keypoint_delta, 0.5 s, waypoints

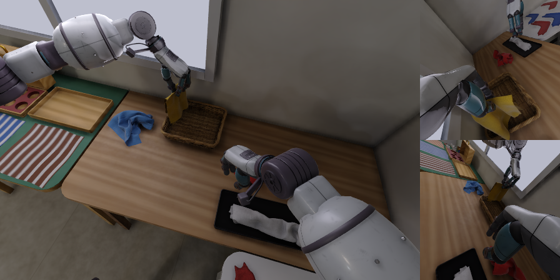R 113 585 277, 0 100 -1, -44 1 90, 31, tips 21 32 153, 30 84 155, 6 84 155. L -93 567 639, 0 100 1, -96 0 27, 0, tips 21 -46 153, 31 -63 155, 6 -60 154. Base. Camera 777, 6 81 58, 100 -7 0

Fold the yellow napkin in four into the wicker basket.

R500500500502500496498500504t500500500i500499500m500500500 L514542496493500501493501501t501484495i499510496m500504498 B500500500
